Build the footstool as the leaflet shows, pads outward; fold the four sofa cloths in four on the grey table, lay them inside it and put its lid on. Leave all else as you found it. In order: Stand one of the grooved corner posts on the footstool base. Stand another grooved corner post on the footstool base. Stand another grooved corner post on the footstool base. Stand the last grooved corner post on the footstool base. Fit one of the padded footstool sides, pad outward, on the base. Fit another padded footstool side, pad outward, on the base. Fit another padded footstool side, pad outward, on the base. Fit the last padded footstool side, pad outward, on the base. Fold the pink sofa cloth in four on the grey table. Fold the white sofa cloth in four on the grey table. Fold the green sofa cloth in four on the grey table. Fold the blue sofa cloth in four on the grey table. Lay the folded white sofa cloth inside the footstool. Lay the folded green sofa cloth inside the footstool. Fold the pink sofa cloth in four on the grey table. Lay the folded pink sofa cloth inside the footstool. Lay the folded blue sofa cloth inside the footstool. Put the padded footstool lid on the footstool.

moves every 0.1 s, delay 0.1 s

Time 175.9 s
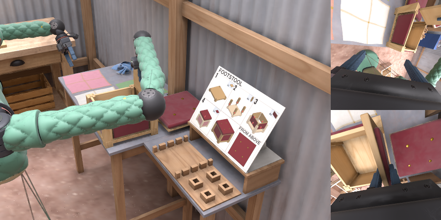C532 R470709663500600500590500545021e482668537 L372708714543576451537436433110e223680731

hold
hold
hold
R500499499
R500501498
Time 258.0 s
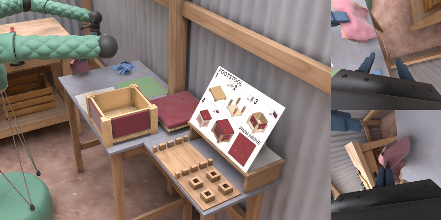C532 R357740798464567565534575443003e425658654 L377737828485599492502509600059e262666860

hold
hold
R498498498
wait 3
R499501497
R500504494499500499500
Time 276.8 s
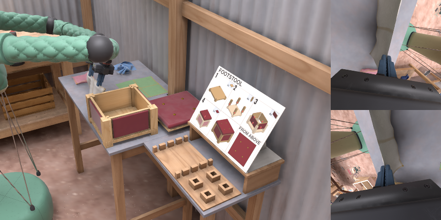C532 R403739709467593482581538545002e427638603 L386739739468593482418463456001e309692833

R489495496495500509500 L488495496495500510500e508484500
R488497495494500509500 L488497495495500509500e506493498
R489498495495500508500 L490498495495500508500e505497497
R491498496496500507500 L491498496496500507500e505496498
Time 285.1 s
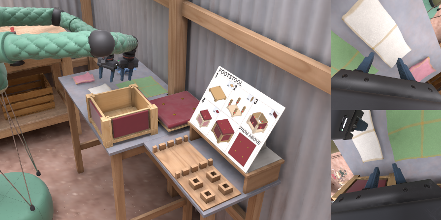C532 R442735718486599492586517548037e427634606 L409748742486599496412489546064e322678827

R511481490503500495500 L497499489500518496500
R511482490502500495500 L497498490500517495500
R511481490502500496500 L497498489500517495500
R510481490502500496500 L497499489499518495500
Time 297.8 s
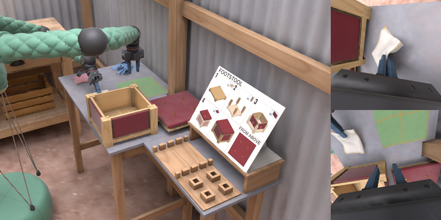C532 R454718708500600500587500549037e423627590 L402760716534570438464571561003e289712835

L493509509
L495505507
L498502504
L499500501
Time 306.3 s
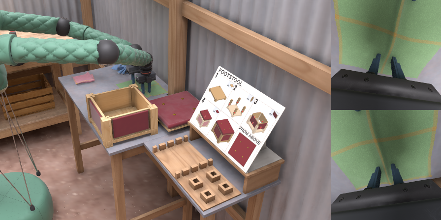C532 R469768739500600500588500548029e428656632 L452768769500600500412500452030e334689810

R498501500500500500494 L499502500500500500493
hold
R498501500500500500494 L499501501500500499494
hold
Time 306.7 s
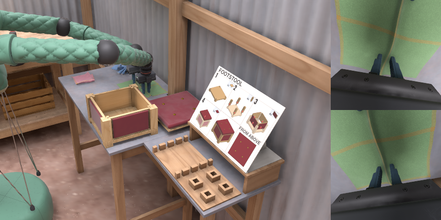C532 R469768739500600500588500548017e428656632 L453768769500600500412500452017e334689810

R498501500499500500494 L498501500500500500494
hold
R498501500500500500496 L498502500500500500496
hold
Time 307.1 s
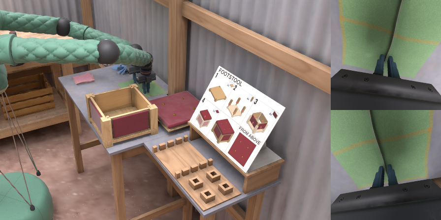C532 R469768739500600500588500548006e428655632 L452768769500600500412500452005e334689810

R498501500500500500495 L498501501500500500495
hold
L499502501
hold
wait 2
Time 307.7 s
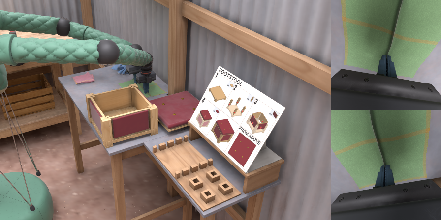C532 R469768739500600500588500548002e428656632 L453768769500600500412500452001e334689810

R498498500 L498498501500500499500
R498494501500500499500 L498494501501500499500
R498486502501500498500 L497487502501500499500
R497479502 L496480502501500498500
R496474502501499498500 L496474503
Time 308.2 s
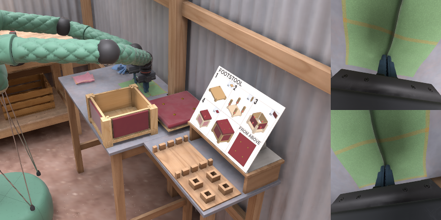C532 R469765740501600501588498548002e429653630 L452765770501600501412502452001e333687813

R496472503501499497500e500492504 L496471503501500498500
R498473503502500496500e500491503 L496473503502500497500
R497476504502500496500 L496476504502500495500
R497478505503500494500 L497478505503500493500
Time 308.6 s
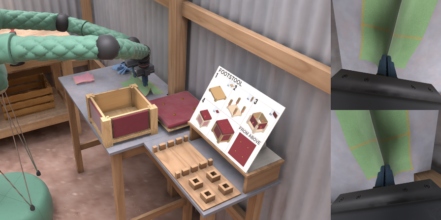C532 R468754741506600503587493548002e429646627 L451754771506600503413507452001e330681818

R497482506504500492500 L497482506504500492500
R497482506505500491500e500494502 L497482506505500492500
R497483505505500491500e499491501 L497483505505500492500
R497483505505500491500 L497483506505500491500
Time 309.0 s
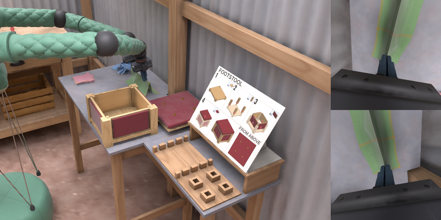C532 R467747743517598509586481548002e428640624 L450747773517598509414519453001e326678823

R496484506505500491500 L496484506505500491500
R497483506505500491500 L497484507505500491500
R498486505505500491500 L498486506505500491500
R501490504505500491500 L501489505505500490500
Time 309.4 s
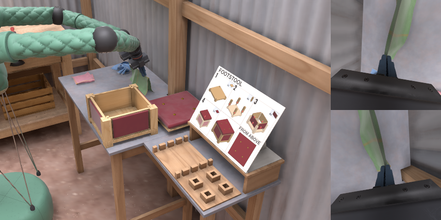C532 R466740745530594517582466545002e428636621 L450741776530594516418534455001e322676828

R503494504504500491500 L503493505505500491500
R505496504505500491500 L504496504505500491500e502500498
R505497504505500491500 L505497504505500491500e501502498
R505497503504500492500 L505497503504500492500e502504497
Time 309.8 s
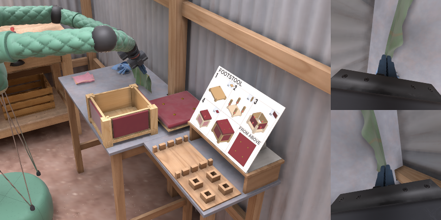C532 R468738747541588523577452542002e428636620 L452738777542588523423548458001e320675830

R503498503503500493500 L503498503504500493500
R502497502503500494500 L502497503503500495500
R500498501502500496500 L501498502502500496500
R500498501
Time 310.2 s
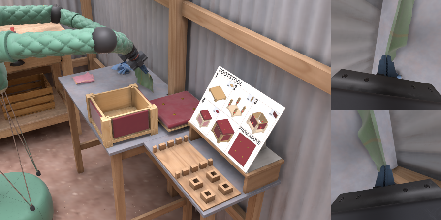C532 R470738748549582528572443540002e428637619 L453738778550582527428557460001e319675830

hold
hold
hold
hold
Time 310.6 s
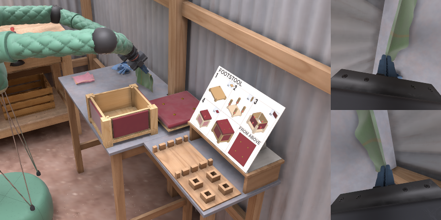C532 R470738748550582528572443540002e428637619 L454738779551582528428558461001e319675830

hold
hold
hold
hold
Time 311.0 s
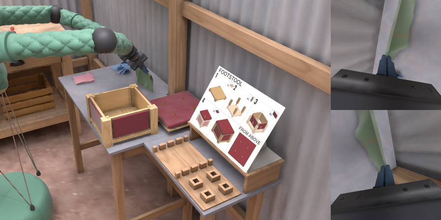C532 R470738748550582528572443540002e428637619 L454738778551582528428558461001e319675830

R496501499 L496501499
R494503497 L494504498
R490507495 L490507496500499500500
R487509493e501509506 L487509494
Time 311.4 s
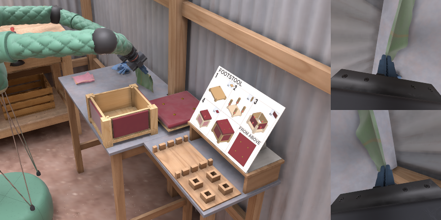C532 R469739748550582528572443540002e428638618 L452739778551582528428558461001e318677831

R485510492e501509505 L485511493500500501500
R485510493e501511504 L485511493
R485511492e501512504 L485510493
R485511492 L485510493499500500500
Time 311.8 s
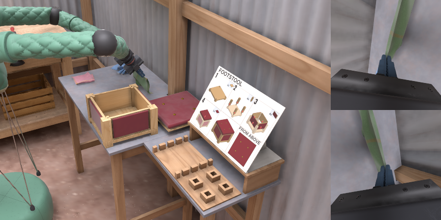C532 R463744745550582528572443540002e428640616 L447745775550582528428557460001e316679831

R485510492499501501500 L485509493499500501500
R485510493 L485510493
R486509493 L486510493
R486511493 L486511493
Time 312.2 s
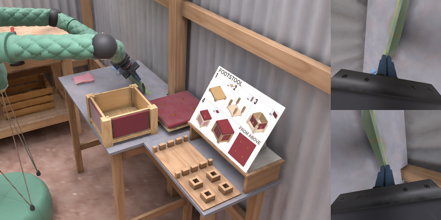C532 R458749741549583527573444540002e428643615 L441749771549583527427556460001e314683832

R486512493 L487511494e500508498
R487513493e501510504 L486512494e499510498
R487512493500500501500 L486513493499500501500e496520496
R486512494 L486513494e492529495
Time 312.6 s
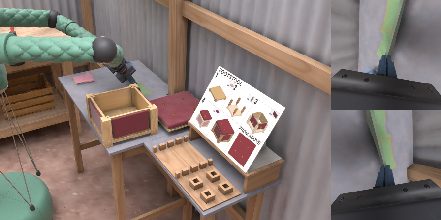C532 R452755738549583527573444540002e428646613 L435755768549583527427556460001e312687832

R487512494 L487512494e494524495
R487512493499500500500 L487512494
R487513493 L487512493
R487512493 L488512494
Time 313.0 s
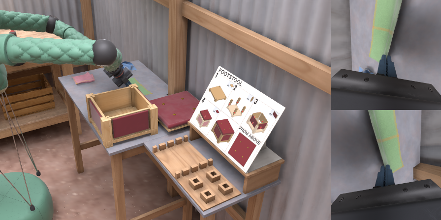C532 R447761735548584526573445540002e428650613 L430761766548584526427555459001e309694832

R490509495 L490510495500500501500
R492506497 L492506496
hold
R498499500
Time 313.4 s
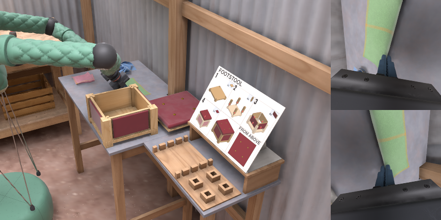C532 R444765733548584526573445540002e428652612 L427765764547584526426554459001e308697832

R499498500
hold
R499498500500500500516 L499498500500500500516
hold
hold
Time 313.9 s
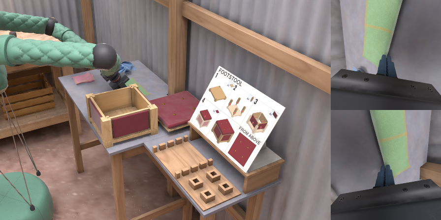C532 R444765733548584526573445540018e428652612 L427765764547584526426554459018e308697832

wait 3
R498498500
R497496499 L497496500
R496493499 L495493499501501500500
R494490498 L494490498502503500500
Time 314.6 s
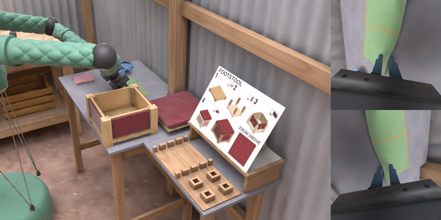C532 R443764733548584526573445540018e428652611 L426764763547584526426554460017e307696832

R492487497 L493487497502504501500
R491484496e500492500 L492484496502505502500e504489502
R492483496 L492483496503505502500
R495488498 L494488498502503501500
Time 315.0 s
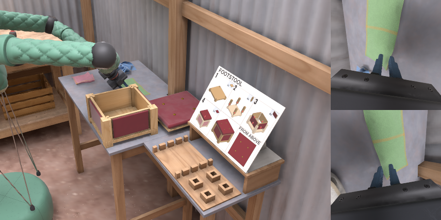C532 R440759732548584526573445540018e428648609 L424759762547584526423554466017e308691834

R497495499
hold
hold
R498497499 L499497500500502501503
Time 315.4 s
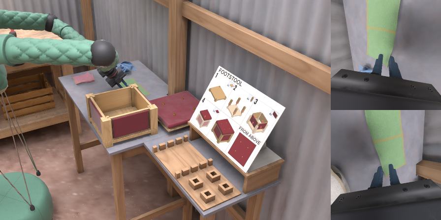C532 R440757731548584526573445540018e428647608 L423757762547584526422554468017e308691834

R498494497499500501504 L500496500500504502509
R497491495499500502500 L500494501501506504500
R497488494499499503507 L501493502501508506510
R497485492498500503500 L502491502501510508500
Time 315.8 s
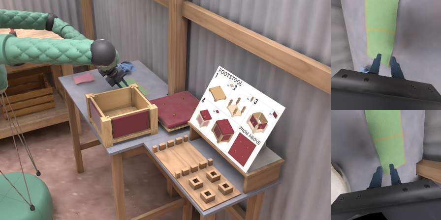C532 R439755730546585525575447541026e428645606 L424756762545586524417550474036e309688835

R497483490498500504505 L502491502501512510511
R496482488498500504500 L502490502500514511500e510484498
R495481487497500504505 L502489503500515511510e512481497
R494481487497500505500 L502489503501514511500e512484496
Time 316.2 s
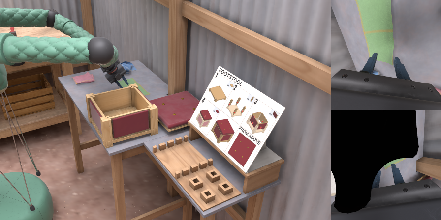C532 R438748725541588523577453542036e426639601 L425752762536592517408537491057e311680835

R495481487498500505500e497487494 L502490503501514511506
R495482486498500504500 L504490501501515510500
R495482486497499504500 L506492499501516509500
R494484485497500504500 L509495496500517507500
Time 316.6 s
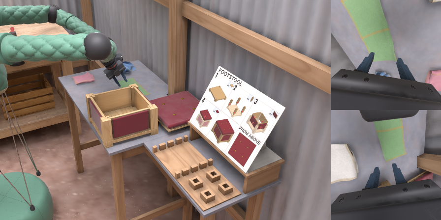C532 R436741719536591520580459544036e425633594 L427749763524596512403523513063e316675833

R494484484498500504500 L511497495500517506500
R493484484498500504500 L511499494500517505500
R494484484497500504500 L511499493500517505500
R493485484497500504500 L511498494500518505500
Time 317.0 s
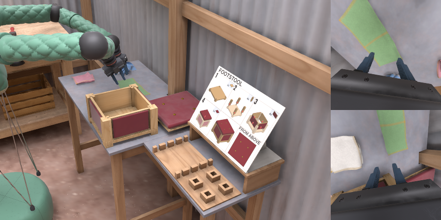C532 R434735712530594517582466545036e422629587 L432749761518598507408514537063e321673829

R493484484498500504500 L511498494500518505500
R493484484498500504500e496493490 L511498494500517504500e517498484
R493484483497500504500 L511498493500517504500
R493485484497500504500 L511498495500517505500
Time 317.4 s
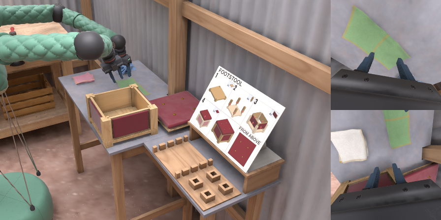C532 R432728705524596514584472547036e419625580 L438748758512599503420508560063e327671824

R493485484498500504500 L510499495499517505500
R494484485498500504500 L511498494499517505500
R494485485498500503500 L510498495500516504500
R494488487498500503500 L508498495500514503500
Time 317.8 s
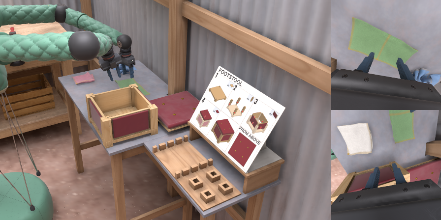C532 R430722698518598511585479548036e416624573 L443748755504600500438503578063e333671818

R495489490498500503500 L506499497500512503500
R496491493 L504499498500508502500
R497494495499500501500 L503498499500505501500
L501498499500503501500
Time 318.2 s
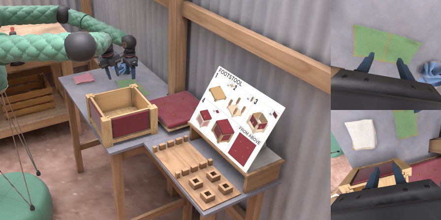C532 R429719694515598509586482548036e415623569 L446749754500600500450500587063e336671815

R498498500
hold
hold
L498504500
